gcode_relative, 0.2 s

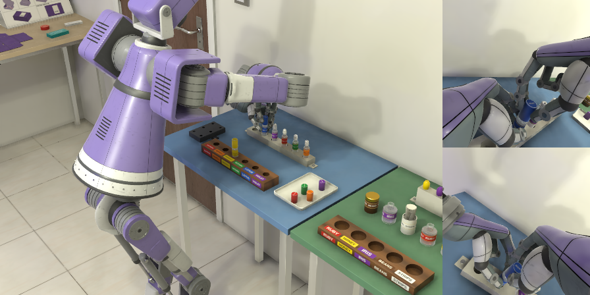R 502 16 909, 0 1 -100, 100 0 0, 11, tips 14 35 124, 24 61 125, 7 62 125, -10 43 56. L 506 21 870, -33 -78 -53, -92 39 0, 14, tips 16 -31 124, 24 -60 126, 6 -60 125, -10 -43 56. Base. Camera -742 -1316 1868, 53 68 -51, 78 -63 -3

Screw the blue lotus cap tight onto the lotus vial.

T1 G91 G1 X0.0 Y-0.2 Z-0.9 A-0.1 B-0.1 C-22.8 S0.1
T2 G91 G1 X0.0 Y0.0 Z0.0 A0.0 B0.0 C0.0 S0.3
